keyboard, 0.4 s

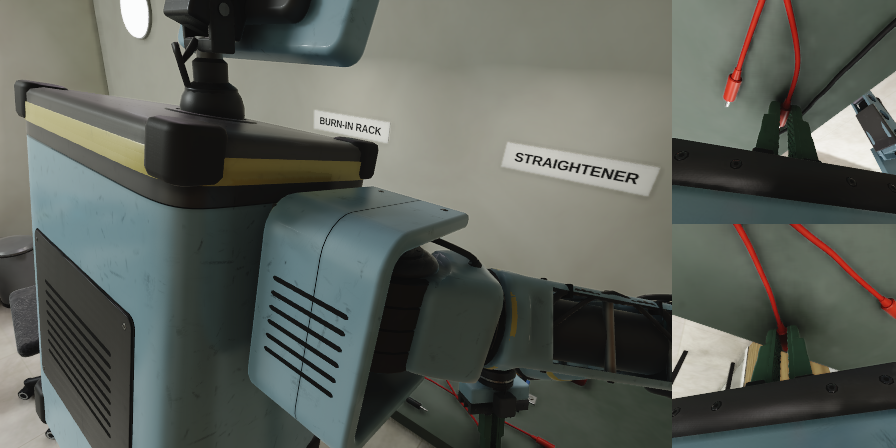R 326 621 458, 5 95 -30, 99 -1 14, 10. L 39 621 710, -31 94 13, -38 1 -93, 10. Base. Camera 641, 3 40 92, 100 -7 0

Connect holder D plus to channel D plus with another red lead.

R> a11 r60 w17 i1 q13 x9 L> a3 r59 w10 i1 e11 l2 x10
